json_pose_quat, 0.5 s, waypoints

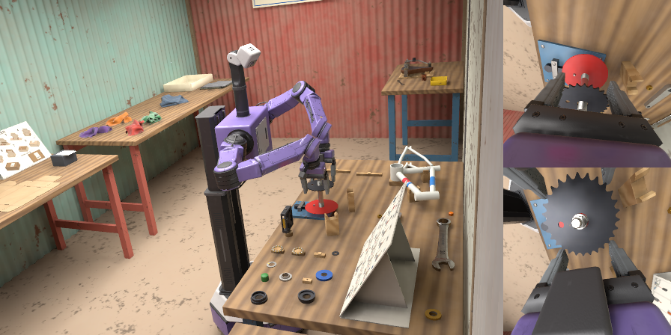R 412 -301 130, 3 20 -98, 99 -11 1, 79. L 424 -190 131, -2 -20 -98, 99 -11 0, 79. Base. Camera 710 -2055 933, -28 89 -35, 96 25 -13
{"right": {"position": [0.412, -0.301, 0.130], "rotation": [0.064, -0.742, -0.663, -0.079], "gripper": 0.079}, "left": {"position": [0.424, -0.190, 0.131], "rotation": [0.068, 0.741, 0.664, -0.077], "gripper": 0.079}, "base": [0.000, 0.000, 0.000]}

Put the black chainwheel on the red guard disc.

{"right": {"position": [0.411, -0.299, 0.062], "rotation": [0.067, -0.741, -0.664, -0.081], "gripper": 0.078}, "left": {"position": [0.423, -0.192, 0.063], "rotation": [0.071, 0.741, 0.663, -0.079], "gripper": 0.078}}
